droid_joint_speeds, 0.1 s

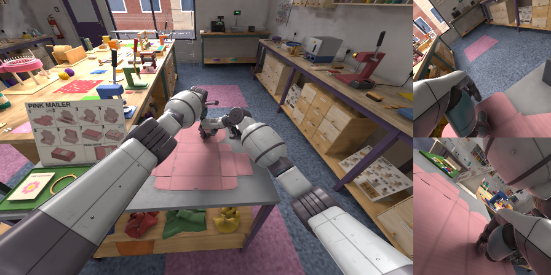R joints 66 18 -35 75 71 -60 -55, 855 7 22, 26 23 -94, 25 92 29, 0, tips 20 56 151, 30 65 155, 7 62 153. L joints 92 -3 -48 21 34 -57 21, 1015 20 -1, -14 0 -99, -99 1 14, 14, tips 24 -34 133, 26 -83 135, 9 -54 93. Torso joints 483. Base. Head 0 42. Camera 191 -1 605, 75 0 -67, 0 -100 0

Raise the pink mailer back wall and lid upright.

[0.00, 0.00, 0.00, 0.01, 0.00, 0.00, 0.00, 1.00, 0.000, 0.000, 0.000, 0.000, 0.000, 0.000, 0.000, 0.000, 0.000, -0.14, 0.20, -0.20, 0.52, 0.06, -0.21, 0.23, 0.88, 0.000, 0.000, 0.000, 0.000, 0.000, 0.000, 0.000, 0.000, 0.000, -0.001, 0.000, 0.000, 0.00, 0.00, 0.00]
